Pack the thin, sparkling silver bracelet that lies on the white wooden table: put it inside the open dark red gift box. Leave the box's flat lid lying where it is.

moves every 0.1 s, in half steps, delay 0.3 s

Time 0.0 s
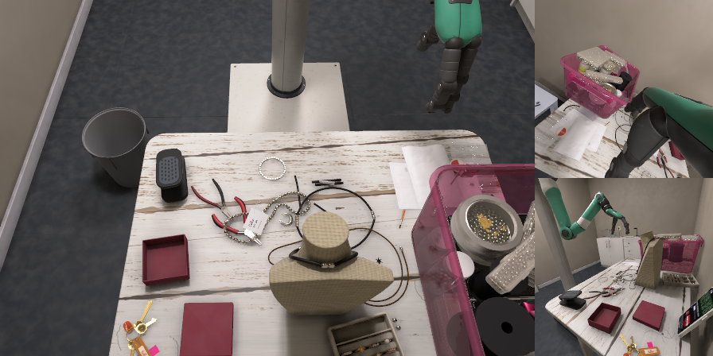C560 R572619377500600500500500400119t521487652i530630654m506630655

hold
Ri499500500m500498500
Ri497500500m500476498
Ri494500500m501446482
Ri493500499m502433454
Rm502450448
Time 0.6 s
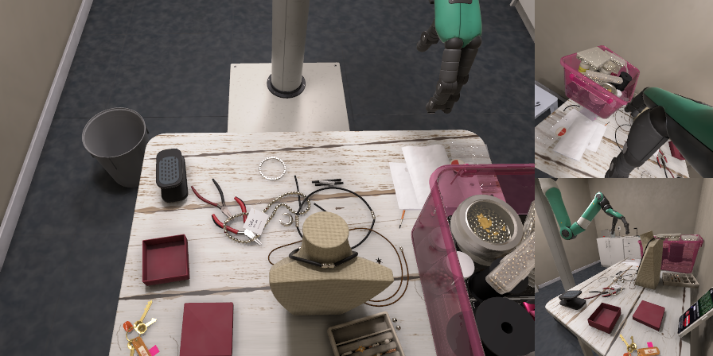C560 R572619377500600500500500400119t521486652i529630654m506624654

Rm502478462
hold
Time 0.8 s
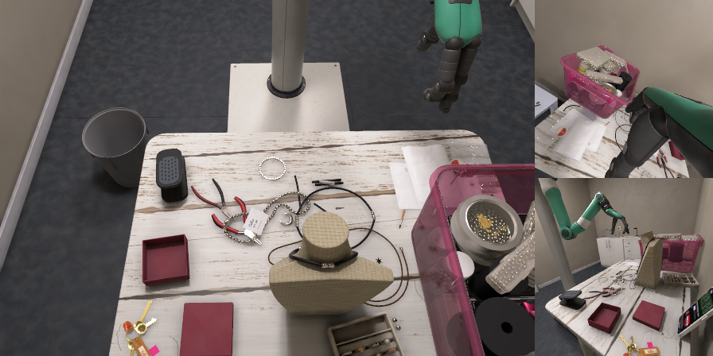C560 R572619377500600500500500400103t521486652i526629653m506590645

Rm501498492
Ri499499500m500499494
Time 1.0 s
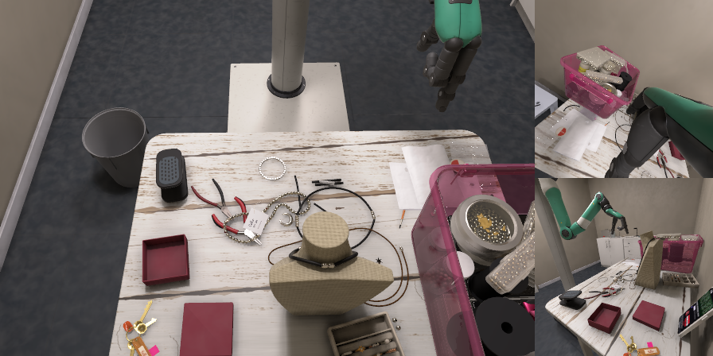C560 R572619377500600500500500400084t521486652i522626654m508556602

R490502499t500506501i499494500
R475508500t500511501i499489500
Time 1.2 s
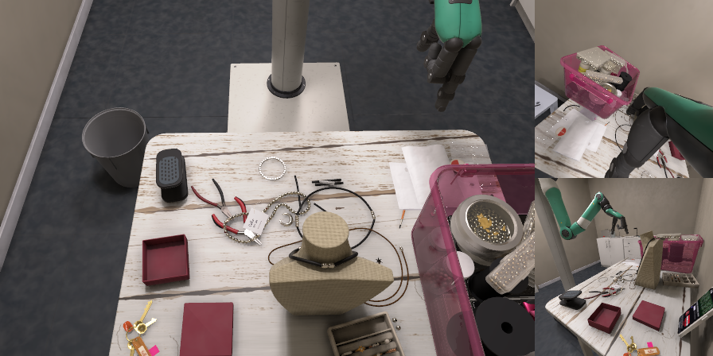C560 R572619377500600500500500400083t521486652i522625654m509555598

R451518502t500513501i500491499
R425528504t500513500
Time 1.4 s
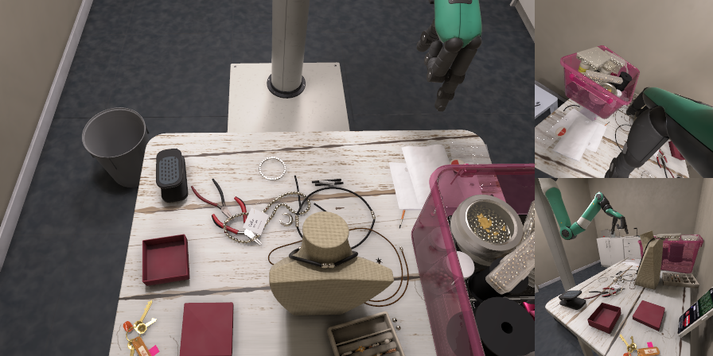C560 R571619376500600500500500400080t521487652i521621655m508554594

R408536504t499512500i500495499
R402542502t500512499i500490496
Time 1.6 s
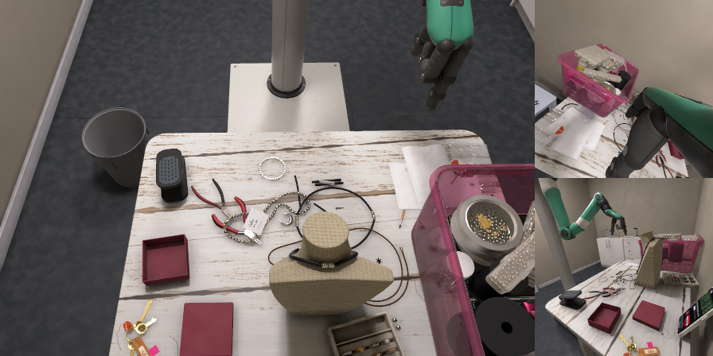C560 R566621377500600500500500400066t522497653i521613656m508554593

R402546502t501511495i501488490
R402548502t502512487i503487484
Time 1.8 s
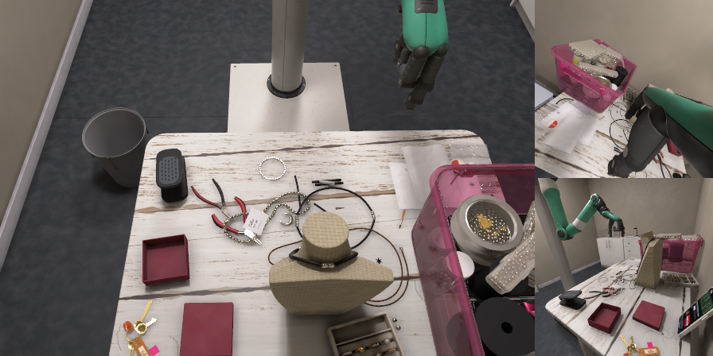C560 R556625377500600500501500400058t521504653i521611654m508554593

R404552503t502511483i503489485
R409558500i502489490
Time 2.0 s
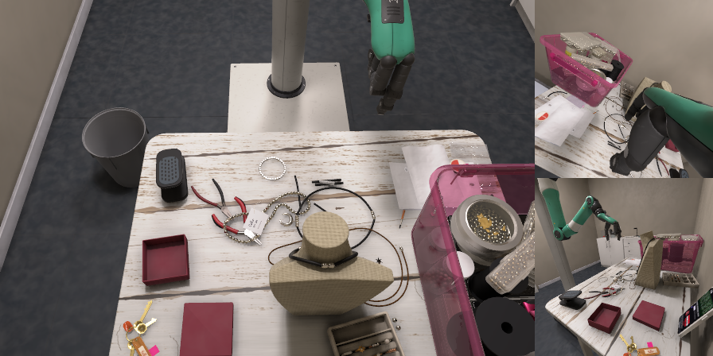C560 R548629377501600500501500400049t521510653i521604653m508554593

R411562499t501509491i502490496
R413568500t500512496i501491499
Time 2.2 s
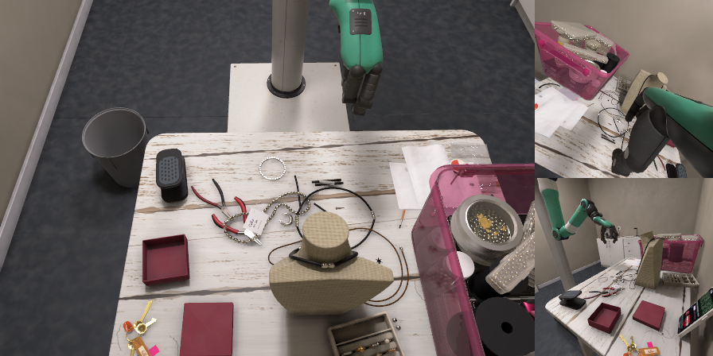C560 R537634377501600500501500400036t523518645i523595642m508554593

R420572500i501490500
R424576499i500495500
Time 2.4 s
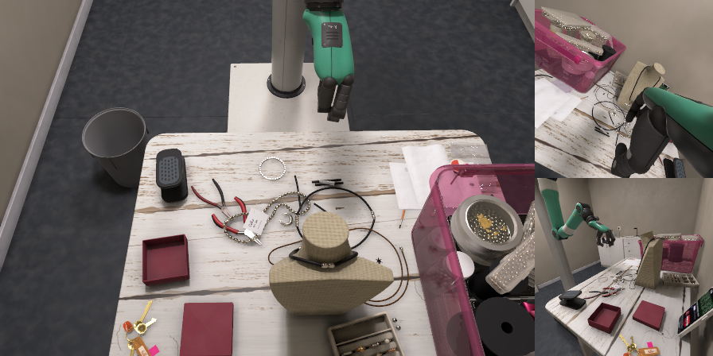C560 R527641378501600500501500400028t524523636i525589636m508554593

R435580499t501505500i501495500
R449582501t500506500
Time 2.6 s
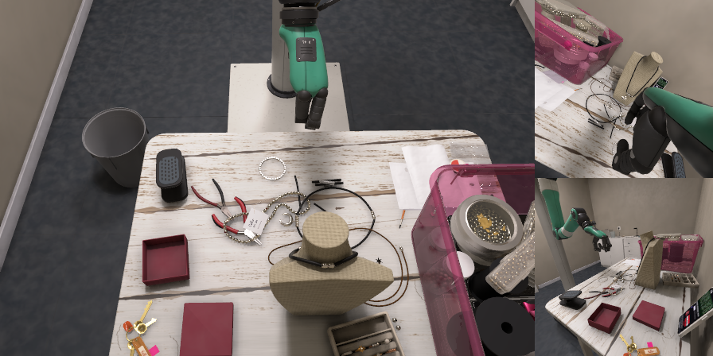C560 R516650378501600500501500400015t524532633i526581635m508554593

R464576500t501501499i501493498m500500498
R479566499t500498500i500499500m500501500
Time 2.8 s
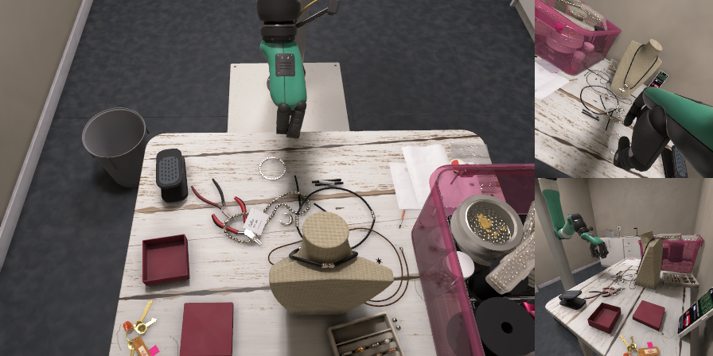C560 R510657378501600500500500400012t524534633i526579635m508554593

R491550497t500502500
R496534499
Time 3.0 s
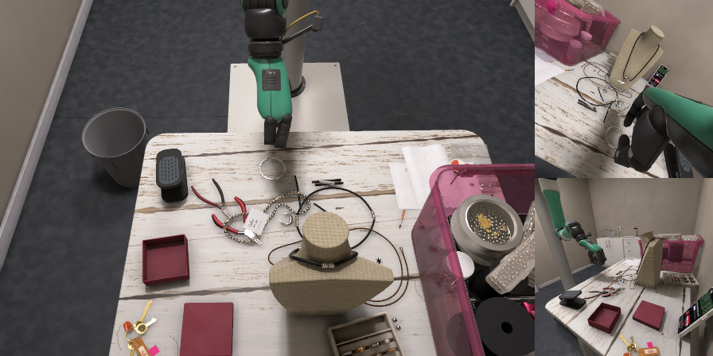C560 R505666378501600500500500400007t524538633i527577635m508554593

R497518501t500502499i500498499
R499506502t501509496i502491496m500500497
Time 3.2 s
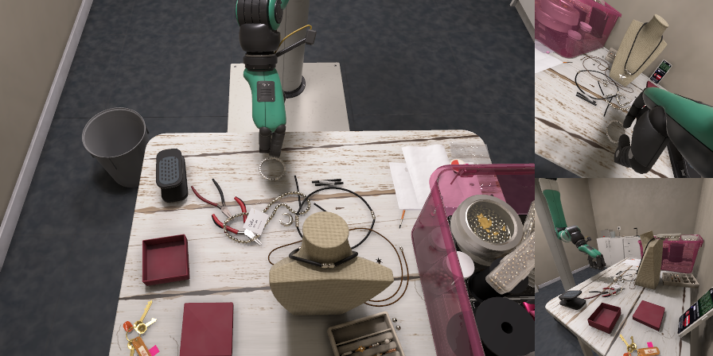C560 R503673378501600500500500400008t524536633i527575635m508554592

Rt500501500i500501500m500499500
Rm500500501
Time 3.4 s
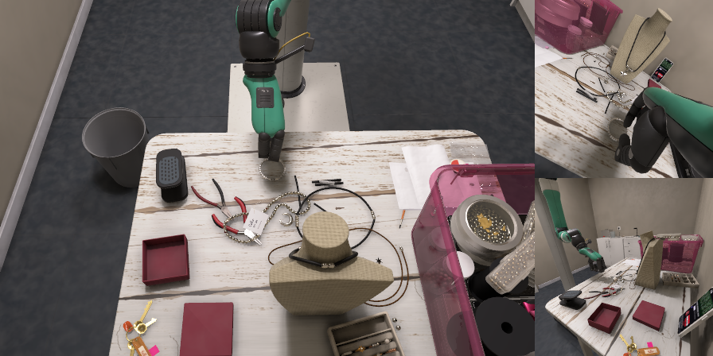C560 R503675377500600500500500400006t524539633i527576635m508555593

Rm500500502
R501508498
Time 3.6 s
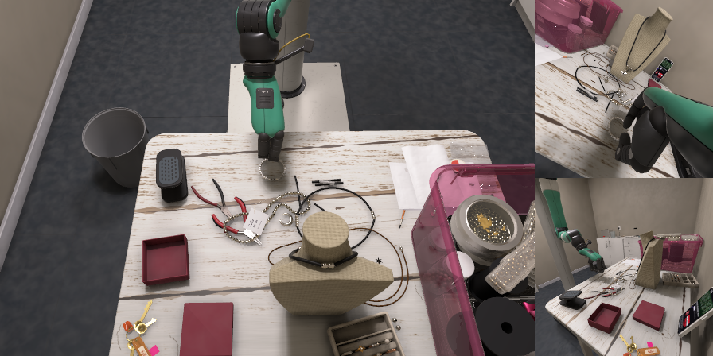C560 R503676378500600500500500400000t525542631i528571633m508555591

R501520498
R499532497
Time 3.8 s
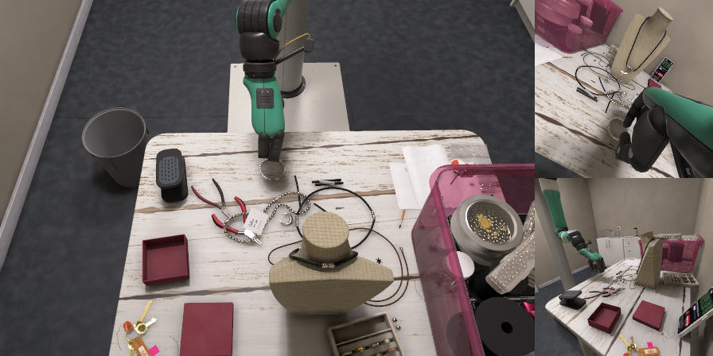C560 R503676378500600500500500400003t524541632i527576635m508554593

R498540499
R498538499
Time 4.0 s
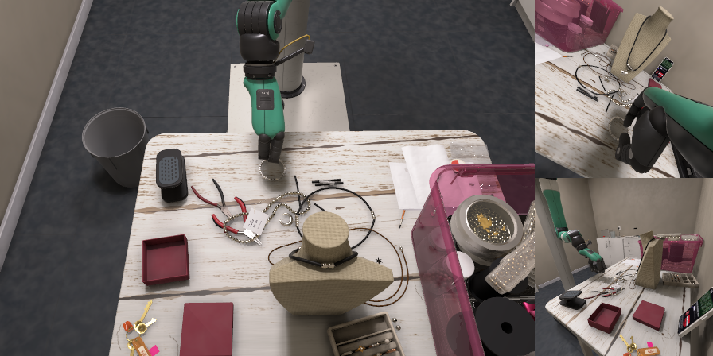C560 R503677377500600500500500400005t524540633i527577635m508555593

R500532500
R500524500
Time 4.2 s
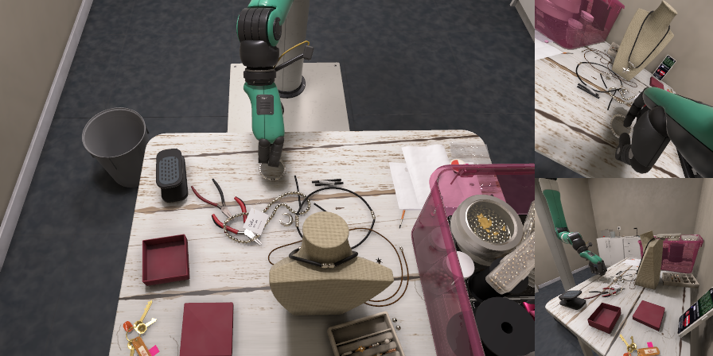C560 R502681377500600500500500400005t524540633i527577635m508555593

R501514498
R500506500
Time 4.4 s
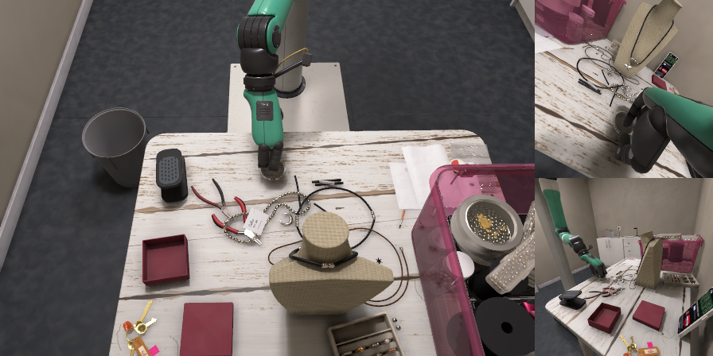C560 R502686377500600500500500400005t524540633i527577635m508555593

hold
hold
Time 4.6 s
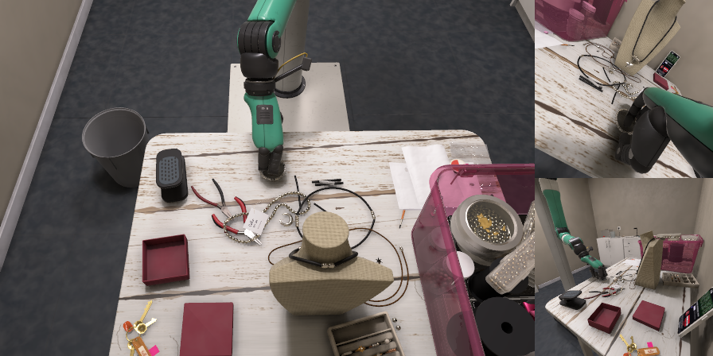C560 R502688377500600500500500400005t524540633i527576635m508555593

Rt500505500i500498501
Rt500506500i500496501
